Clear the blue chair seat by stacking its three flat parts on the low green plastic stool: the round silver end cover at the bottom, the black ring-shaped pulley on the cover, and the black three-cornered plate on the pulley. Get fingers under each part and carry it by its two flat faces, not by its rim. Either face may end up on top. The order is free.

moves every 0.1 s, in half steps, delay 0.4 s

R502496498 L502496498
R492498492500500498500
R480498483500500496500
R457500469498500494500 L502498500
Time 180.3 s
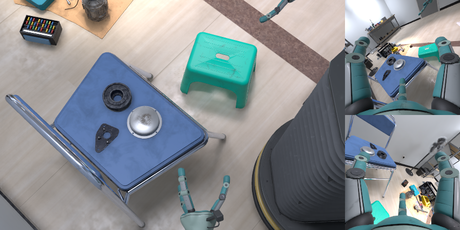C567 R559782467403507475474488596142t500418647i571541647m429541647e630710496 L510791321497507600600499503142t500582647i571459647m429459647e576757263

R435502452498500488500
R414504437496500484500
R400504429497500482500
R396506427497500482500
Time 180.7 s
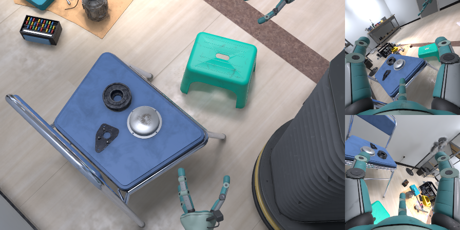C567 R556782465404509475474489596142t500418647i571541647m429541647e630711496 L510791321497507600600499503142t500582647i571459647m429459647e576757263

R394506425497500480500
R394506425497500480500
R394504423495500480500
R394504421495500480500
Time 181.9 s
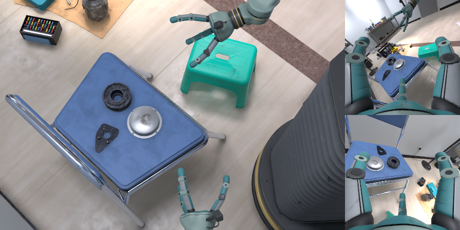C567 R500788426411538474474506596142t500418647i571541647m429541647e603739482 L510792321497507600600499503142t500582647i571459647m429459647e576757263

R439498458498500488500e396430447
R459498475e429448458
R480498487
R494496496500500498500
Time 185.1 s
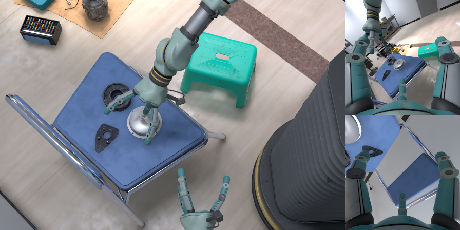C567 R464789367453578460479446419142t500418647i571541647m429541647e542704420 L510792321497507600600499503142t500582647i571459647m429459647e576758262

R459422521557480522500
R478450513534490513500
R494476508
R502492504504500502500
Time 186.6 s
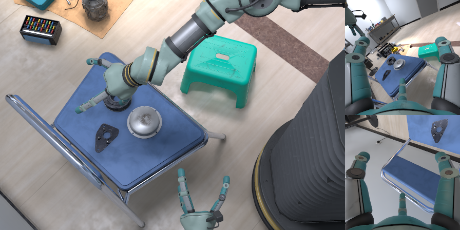C567 R444765377434574509525534409142t500418647i571541647m429541647e541692402 L510792321497507600600499503142t500582647i571459647m429459647e576758262

R506502500e500518498 L504502502e494504508
R506512500e500528498 L504512502e494514508
R506526502e500540498 L504524502e494526508
R504538502e500550496 L502536502e492536508
R504548502e500560496 L502546502e490542510
R504558500e500568494 L502556502e488546516
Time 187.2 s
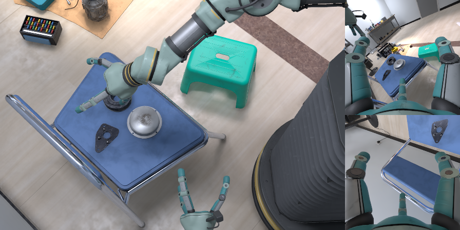C567 R444766377434574509525534409142t500418647i571541647m429541647e541693402 L510792321497507600600499503142t500582647i571459647m429459647e576759263

R504556500e500568494 L504554502e488548514
R504550502e500564496 L504550502e492546512
R504544502e500560496 L504546500e492544508
R504542502e500558498 L504542500e494546506
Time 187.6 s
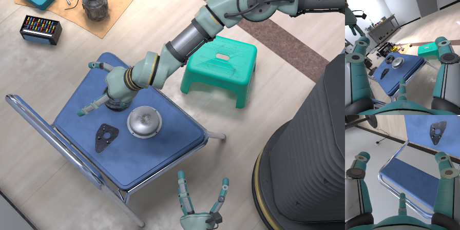C567 R444772378434574509525533409142t500418647i571541647m429541647e541699402 L510799321497507600600499503142t500582647i571459647m429459647e576764263

R504544500e500560496 L504544500e494546506
R504544502e500558496 L504542502e496548506
R504544502e500556496 L504544502e494546504
R504546502e500558496 L502544502e494546506
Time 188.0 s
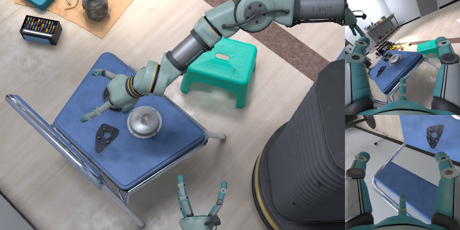C567 R444784378434574509525533409142t500418647i571541647m429541647e541711402 L510810321497507600600499503142t500582647i571459647m429459647e575775264

R504548500e500562496 L502548500e492548508
R504548500e500562498 L502546500e494550506
R504546502e500560498 L504546502e496550506
R504546502e500560498 L504546502e496548506
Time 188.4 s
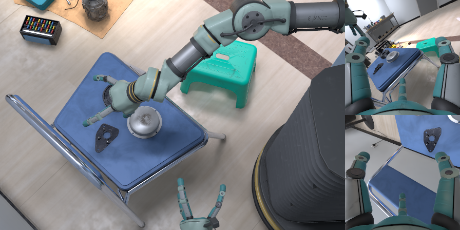C567 R444792378434574509525533409142t500418647i571541647m429541647e541720402 L510818321497507600600499503142t500582647i571459647m429459647e575784264

R504546502e500560496 L504546502e494548508
R504548500e500560496 L504546502e494546506
R504546500e500558496 L502542502e494546504
R504544500e500558496 L502544500e496548504
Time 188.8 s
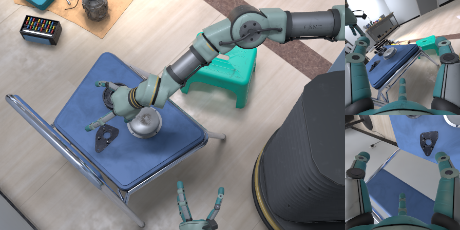C567 R444801377434574509525534409142t500418647i571541647m429541647e541727402 L510826321497507600600499503142t500582647i571459647m429459647e575791264

R504544502e500558496 L502544500e496550504
R504546502e500558498 L504546502e496550504
R504546502e500558498 L504544502e496548504
R504538500e500554498 L504538502e500548500
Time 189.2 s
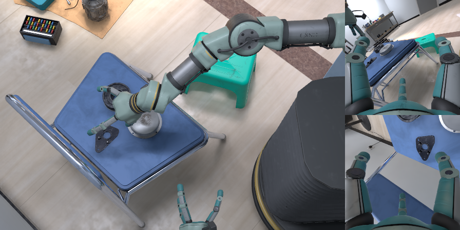C567 R444810378434574509525533409142t500418647i571541647m429541647e541736402 L510836321497507600600499503142t500582647i571459647m429459647e575799264

R504530502e500544498 L502528500e502544496
R502516500e500532498 L502516502e500530496
L502504502
L504498502
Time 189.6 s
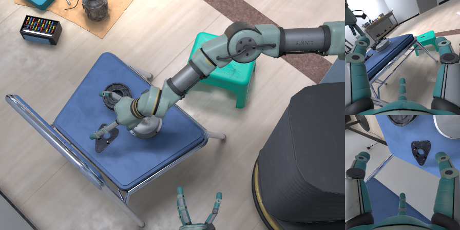C567 R444819378434574509525534409142t500418647i571541647m429541647e541747402 L510845321497507600600499503142t500582647i571459647m429459647e575811264

R504498502
hold
hold
hold
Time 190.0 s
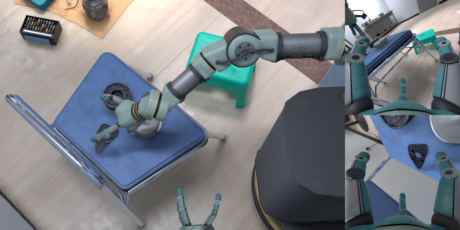C567 R444822377434574509525534409142t500418647i571541647m429541647e541750402 L510849321497507600600499503142t500582647i571459647m429459647e576815262

R504514502
R506530502500498500500e498540506
R506540502e500552508
R508538508e498550512
R519526521e499524530
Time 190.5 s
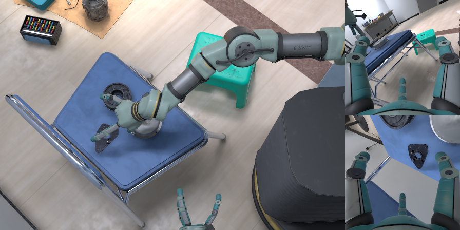C567 R444823378434574509525534409142t500418647i571541647m429541647e541750402 L510849321497507600600499503142t500582647i571459647m429459647e576815262

R535514535e500502558
R549502549e506494584
R554500558e511498600
R554498560e513502600
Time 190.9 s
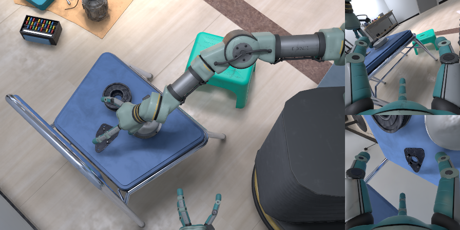C567 R445830378434575509526534409142t500418647i571541647m429541647e541757405 L510849321497507600600499503142t500582647i571459647m429459647e576815262

R550496556i502500499e517500587
R543496545
R533496533
R525498527i502499500
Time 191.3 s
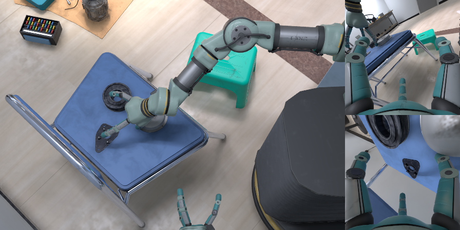C567 R453831387434574509526534409142t500418647i570541647m429541647e542755422 L510849321497507600600499503142t500582647i571459647m429459647e576815262

R521498523i502499500
R516498514
hold
R504498502
